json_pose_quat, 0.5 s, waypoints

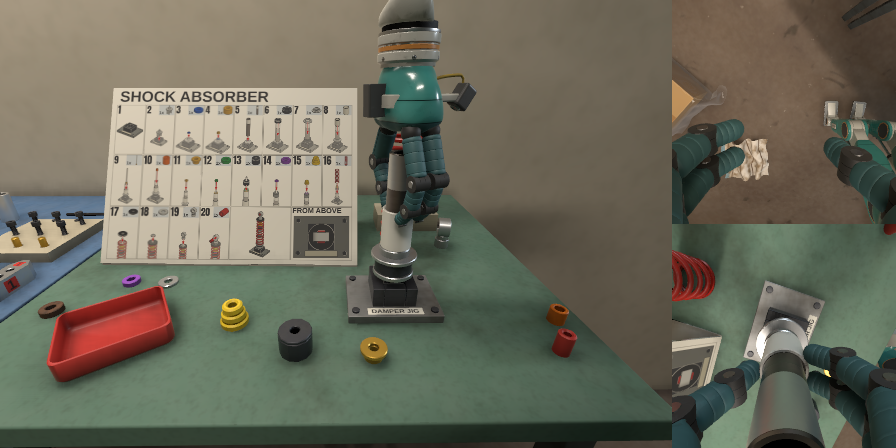R 359 -366 142, -3 -2 -100, -92 40 2, 32, tips 0 -26 146, 12 22 147, -12 23 147. L 317 464 307, 0 0 -100, 0 -100 0, 60, tips 0 39 145, 12 -38 146, -12 -38 146. Base. Head -46 25. Camera 172 -66 276, 63 -65 -42, -72 -70 0
{"right": {"position": [0.359, -0.366, 0.142], "rotation": [0.015, 0.547, -0.837, 0.000], "gripper": 0.032, "thumb": [0.000, -0.026, 0.146], "index": [0.012, 0.022, 0.147], "middle": [-0.012, 0.023, 0.147]}, "left": {"position": [0.317, 0.464, 0.307], "rotation": [0.001, -1.000, 0.001, 0.000], "gripper": 0.060, "thumb": [0.000, 0.039, 0.145], "index": [0.012, -0.038, 0.146], "middle": [-0.012, -0.038, 0.146]}, "base": [0.000, 0.000, 0.000], "head": [-0.798, 0.431]}

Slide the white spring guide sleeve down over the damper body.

{"right": {"position": [0.360, -0.366, 0.180], "gripper": 0.050, "thumb": [0.000, -0.035, 0.146], "index": [0.012, 0.033, 0.147], "middle": [-0.012, 0.034, 0.147]}, "left": {"position": [0.316, 0.464, 0.308]}}
